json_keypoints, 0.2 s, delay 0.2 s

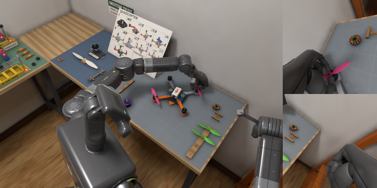R 620 -261 166, 0 1 -100, 96 27 0, 0, tips 21 44 80, 18 48 125, 6 43 74, -10 40 66, -22 39 60. L 709 119 39, 0 0 -100, -90 44 0, 4, tips 18 -33 107, 19 -58 108, 6 -45 63, -10 -43 56, -22 -42 51. Base. Camera -11 -362 935, 37 54 -76, 82 -57 0
{"right": {"points": [620.1, -261.7, 286.2, 610.0, -263.6, 166.2, 629.2, -258.2, 166.2], "thumb": [20.7, 44.5, 80.1], "index": [17.6, 47.7, 124.5], "middle": [6.1, 43.4, 74.0], "ring": [-9.8, 40.1, 66.1], "little": [-22.3, 38.9, 59.6]}, "left": {"points": [709.0, 119.0, 159.1, 698.3, 124.3, 39.1, 719.6, 113.8, 39.1], "thumb": [18.0, -32.6, 107.1], "index": [18.6, -58.2, 108.0], "middle": [6.4, -44.6, 63.1], "ring": [-9.9, -42.5, 56.3], "little": [-21.9, -42.0, 50.9]}, "base": [0.0, 0.0, 0.000]}

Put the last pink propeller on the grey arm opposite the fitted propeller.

{"right": {"points": [620.4, -261.5, 286.0, 610.3, -263.7, 166.0, 629.6, -258.2, 166.0], "thumb": [20.6, 44.6, 80.2], "index": [17.8, 46.9, 124.5], "middle": [5.7, 43.9, 74.0], "ring": [-9.8, 40.0, 66.5], "little": [-22.1, 38.3, 59.9]}, "left": {"points": [709.2, 118.9, 158.4, 695.9, 125.6, 38.5, 722.4, 112.5, 38.4], "thumb": [17.9, -29.2, 107.2], "index": [17.5, -61.6, 107.2], "middle": [6.4, -44.7, 63.5], "ring": [-10.0, -42.7, 56.7], "little": [-21.6, -42.0, 50.7]}, "base": [0.1, 0.0, 0.000]}
